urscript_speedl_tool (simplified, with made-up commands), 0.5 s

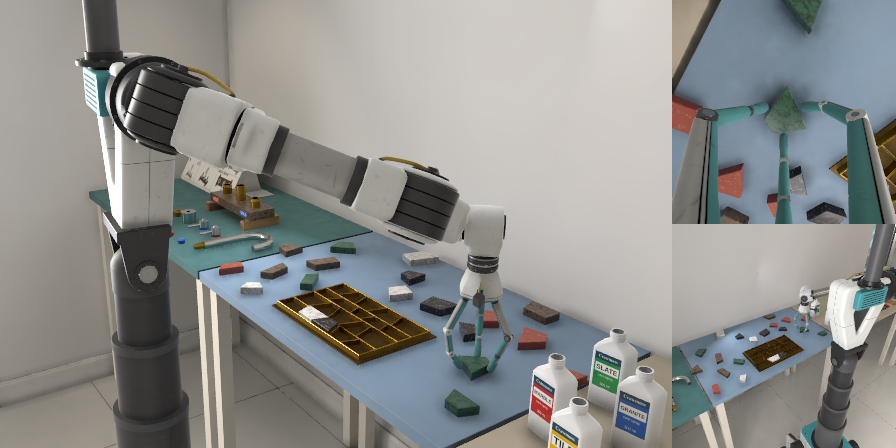R 289 730 1324, 0 100 0, -72 0 70, 56, tips 0 -34 199, 30 18 200, -30 17 200. Base. Camera 752, 0 31 95, 100 0 0

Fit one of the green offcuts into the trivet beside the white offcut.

speedl(in_tool([0.000, 0.001, 0.000, 0.00, 0.00, 0.00]), a=5)
rq_move(212)
set_thumb([0.000, 0.034, -0.008])
set_index([-0.038, -0.023, -0.010])
set_middle([0.039, -0.022, -0.010])
set_base([0.000, 0.000, 0.000])
